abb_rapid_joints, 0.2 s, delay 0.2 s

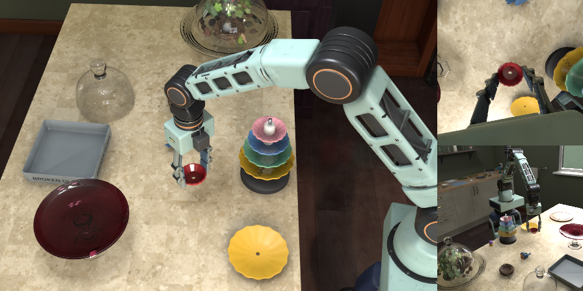R joints 7 37 -8 91 6 53 19, 553 -120 116, -1 0 -100, -59 -81 1, 61. Torso joints 441. Base. Camera 304 623 1143, 16 -62 -77, -97 -24 0
MoveAbsJ [6.9,36.8,-8.4,91.4,6.0,52.8,18.9], vmax, fine, tool0;
g_MoveTo 60.8;
Set_torso [441.0];
Set_base [0.0,0.0,0.0];

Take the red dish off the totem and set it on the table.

MoveAbsJ [4.2,46.9,-7.3,85.5,7.0,48.1,22.2], vmax, fine, tool0;
g_MoveTo 55.2;
